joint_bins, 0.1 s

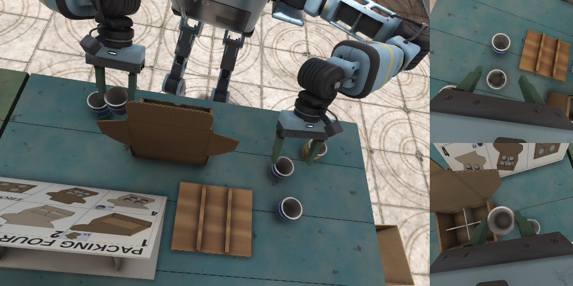R joints 128 34 -75 110 69 -93 65, 574 -119 159, 52 6 -85, 13 -99 0, 55. L joints 142 61 -100 115 69 -79 69, 583 327 121, 54 13 -83, 23 -97 0, 80. Torso joints 293. Base. Camera 879 104 697, -44 4 -90, -23 96 16

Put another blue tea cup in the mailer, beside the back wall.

128 113 126 117 124 128 130 114 128 128 128 128 128 128 128 186 128 128 128 128
